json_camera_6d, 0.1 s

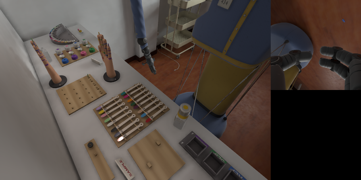R 199 -180 1452, 40 77 51, -11 -51 85, 16, tips 0 -20 158, 15 18 160, -15 18 160. Base. Camera 1365, -5 -66 -75
{"arm": {"position": [0.199, -0.180, 1.452], "rotation": [-0.913, 0.390, 0.121, -0.105, -0.511, 0.853], "gripper": 0.016, "thumb": [0.000, -0.020, 0.158], "index": [0.015, 0.018, 0.160], "middle": [-0.015, 0.018, 0.160]}, "base": [0.000, 0.000, 0.000]}

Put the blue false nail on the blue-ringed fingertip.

{"arm": {"position": [0.207, -0.173, 1.505], "rotation": [-0.915, 0.400, 0.055, -0.192, -0.550, 0.813], "gripper": 0.016, "thumb": [0.000, -0.020, 0.158], "index": [0.015, 0.018, 0.160], "middle": [-0.015, 0.019, 0.160]}, "base": [0.000, 0.000, 0.000]}
